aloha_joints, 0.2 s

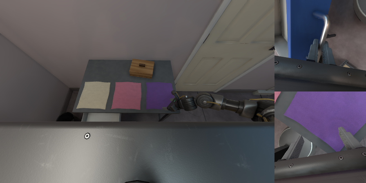R joints 34 54 -82 114 -29 -39 69, 376 -239 889, 30 30 -90, 71 -71 0, 88. L joints -23 28 -93 56 73 -11 -26, 45 318 719, 72 -1 -70, -70 0 -72, 12. Torso joints 944. Base. Head 0 63. Camera 115 0 1620, 45 0 -89, 0 -100 0
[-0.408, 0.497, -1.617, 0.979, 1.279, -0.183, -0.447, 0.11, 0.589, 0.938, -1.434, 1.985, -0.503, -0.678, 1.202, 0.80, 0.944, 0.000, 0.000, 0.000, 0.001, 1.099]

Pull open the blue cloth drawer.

[-0.434, 0.481, -1.612, 0.945, 1.286, -0.173, -0.436, 0.00, 0.587, 0.940, -1.434, 1.989, -0.501, -0.681, 1.201, 0.80, 0.944, 0.000, 0.000, -0.001, 0.001, 1.099]
